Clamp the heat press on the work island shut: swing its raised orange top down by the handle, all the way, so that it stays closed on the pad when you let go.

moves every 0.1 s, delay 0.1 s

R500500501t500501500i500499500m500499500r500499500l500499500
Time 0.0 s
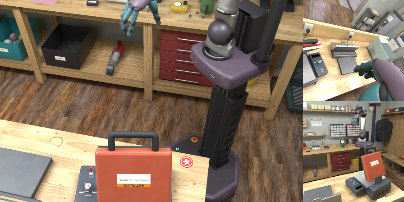C547 R491644472500600500415500448096t515488623i521606624m504606625r487607622l472604602e580607544

R500502496t500512501i500488501m500488500r500488500l500491505
R500506486499499502500t500511501i500487501l500492504
R500512472498498503500t500514501i500487501m500488500r500489500
R500519459497496504500t500513500i500488500m500488500r500488500l501489503
R499524450496493505500t500505500i500500499m500497500r500493500l500496502
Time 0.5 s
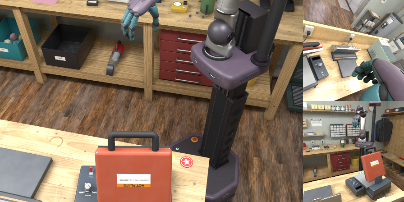C547 R490648463497600499416497446070t515504625i521588626m504591625r488591622l473591608e577607542

R499528445495490506500t500512500i500495500m500497500r500493500l500495501
R499530444494486506500t500503500m500495500r500496500l499499499
R499531444494483506500t501513499i500491500m500495499l499499499
R499531447494480506500t502527495i500484499m500491499l499501499
R499531452494479505500t500505500i500497500m500498500l499502498
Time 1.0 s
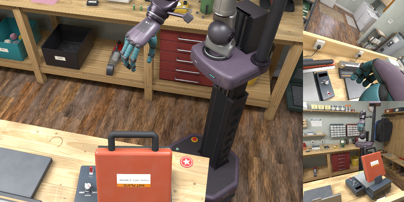C547 R489661438490599490430486430044t516522624i521578625m504583625r488584622l473582611e567608533

R499530458494478505500t499489501i500505500l499503499
R498529462494478504500l500502499
R498529465493478503500l500501499
R498529468494478502500i500501500l500500499
R498530471494478502500
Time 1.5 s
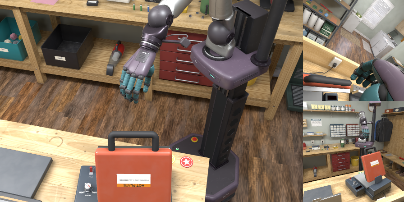C547 R488675419490597479458477412057t515511625i521583625m504583625r488584622l473585609e553611525

R498530473494478502500
R498531475494478501500
R498530477494480501500
R498530481494483500500
R499529484495486500500
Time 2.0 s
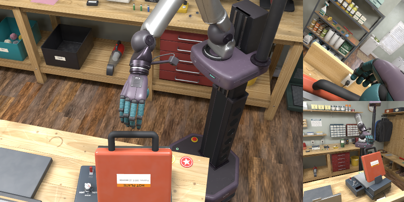C547 R487689407496595469488469406057t515511625i521583625m504583625r488584622l472585609e531621522

R500525489496489500500
R501519492
R501512496499497500500
hold
R501501501
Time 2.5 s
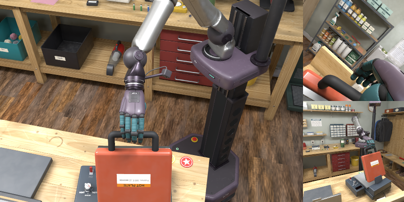C547 R487697403499594466498466406057t515511625i521583625m504583625r488584622l472585609e521628521

hold
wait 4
R501498503
hold
hold
R500499502
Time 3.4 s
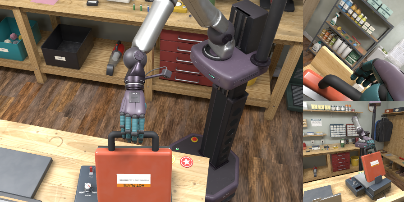C547 R487697403499594466498466406057t515511625i521583625m504583625r488584622l472585609e521627521

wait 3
Re503498497
Re507497494
R500500501t500512500i500488500m500488500r500488500l500487500
R498503501
R497505501t500512500i500488500m500488500r500488500l500488500
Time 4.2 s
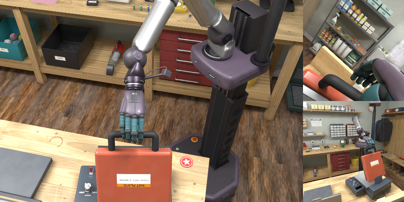C547 R487697403499594466498466406046t515516625i521577626m504577625r487578622l472578609e523627520

R496505501t500511500i500487500m500488500r500487500l500488500
R497504501t500510500i500488500m500488500r500487500l500488500
R498502501t500511500i500488500m500489500r500488500l501490500
R500503505499500500500t500505500i500498500m500499500r500498499l501497500
R500506512t501507497i500496498m500499498r500496498
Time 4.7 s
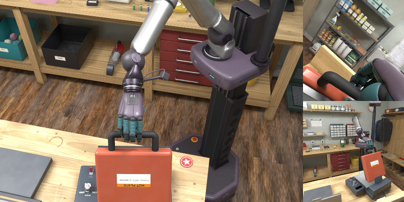C547 R485699402499594466498466406013t515532625i521560626m504560626r487562623l472562609e521628519

R500512522498500500500t502520491i499489494m500496496r501494498l500498499
R499518531497500500500t504531484i499481491m501490495r501493498l501497499
R499526541496500499500t504530484i499480492r501493497l501496499
R499533550495501499500t504529485i499480492m501490496r501492497
R499539554494501499500t503526487m500491497
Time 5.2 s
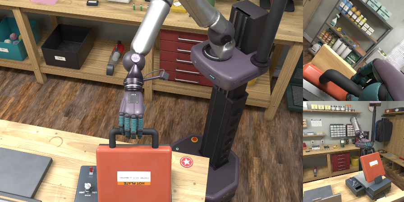C547 R486706411499593462499462407003t516541621i522559624m505558624r488561622l472566609e514632533

R500543555493501499500i498480492r500494498
R500546552493501499500t503525488l501493499
R500549549493501499500t503526487i497480492m500493498r500494498
R501550545493501499500
R501553541493500499500i492480492r501494498
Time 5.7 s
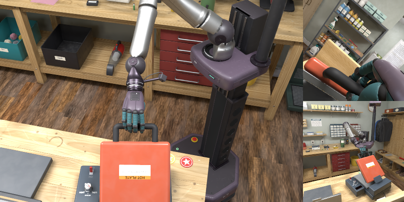C547 R486727431499589453499453411000t517541621i529556624m504555624r487559621l473566609e498658560

R502555538493500499500t502527486i490484494m500494497r501496499l499496499
R502558535493500500500t502525487i490485494m500495497
R501559530493500500500t502522490i492485494m500496498l500497499
R499560526494501500500t503516493i498484494m500497499l501496499
R499559521494501499500t503514494i500485495m500498499r500497499l501497500e510570519
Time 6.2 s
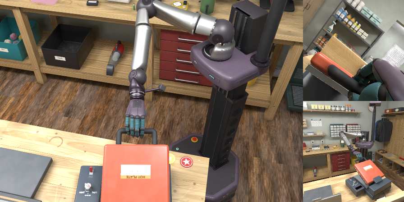C547 R487752443499583445499445417000t515544621i520558625m504553623r488558622l471567609e495694577

R499556517494501499500t503512495i500486495
R499551513495501499500t503510496i500487496m500499499l501498500
R499546511496501500500t502508496i499488496l501497499
R499540508497501500500
R499534507497501500500t501507497i499488496l500498500
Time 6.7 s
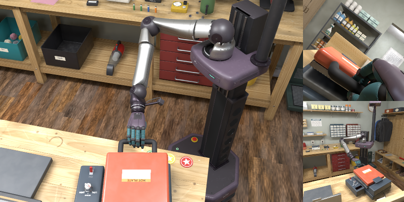C547 R487775446499579438499438421000t515543621i521559626m504555624r487559622l472568609e500718580

R499527506497501500500t502509496i499487495
R499521505t502512495i499486495m501497499l501498500
R499516505t502511495i499484494l501497499
Rt502512494i500481493m501496498r501496499
Ri500480493l501497500
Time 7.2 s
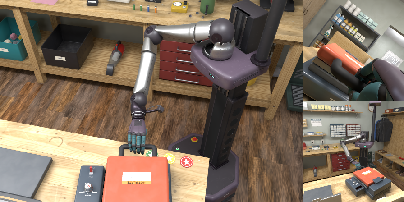C547 R487782446499576436499436424000t517550618i520561626m504554623r487558621l472570610e502725579

R499508507500501500500
Rt500506497r500497499l500498500
Ri498481494m500499500
Rt500503499i499490498r500499499l500499500
R499505507t500500499i500499500m500499500r501500500l500500501
R499504507t500498500i500501499m500502499r500502500l500502500
R499501506t500495501i500501499m500504500r500504500l500503500
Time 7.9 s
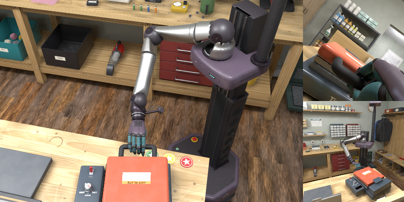C547 R487783446499577436499436423000t518553617i523565627m505553623r488559622l473572610e502725579

R499497508t499485504i499506499m500512501r500508500l499508499
R499492511t498468506i500518498m500528501r500522499l499520498
R500482516t498467506i499521498m500528500r500523499
R500473521t498475503i498516498m499517500r500518499l501509499
R501463525t499486501i498502500m499504501r500505500l501498501
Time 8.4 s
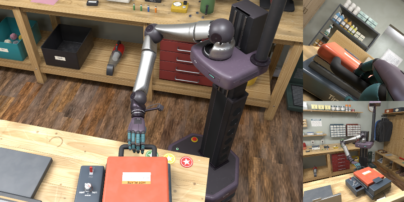C547 R486780450499577436498436423048t516521624i522586625m505583624r488583621l472593608e504721584

R501454530i499496501r500499501l501493501
R501449531i500495501l500494501
R501447529r499498500l500497500e509447527
R501452524t500499500l500497500e509451521
R502461518r500499500l499503499e508459515
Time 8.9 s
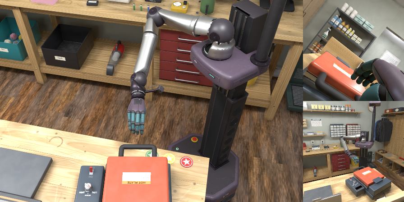C547 R486759463499577436498436423057t515512624i521583625m504583625r488584622l474583611e507701595

R502473511
R502486506l498505498
R501495502
hold
hold
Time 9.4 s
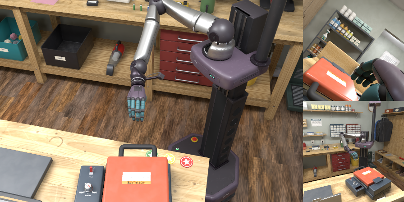C547 R486751466499577436498436423057t515511624i521583625m504583625r488583622l473582611e509694598

hold
hold
R502500499
hold
hold
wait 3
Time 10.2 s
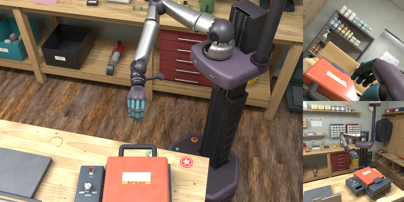C547 R487751466499577436498436423057t515511624i521583625m504583625r488583622l473582611e509694597

hold
hold
hold
hold
hold
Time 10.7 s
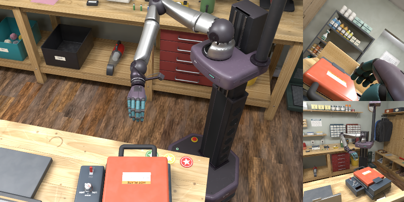C547 R487751466499577436498436423057t515511624i521583625m504583625r488583622l473582611e509694597

done
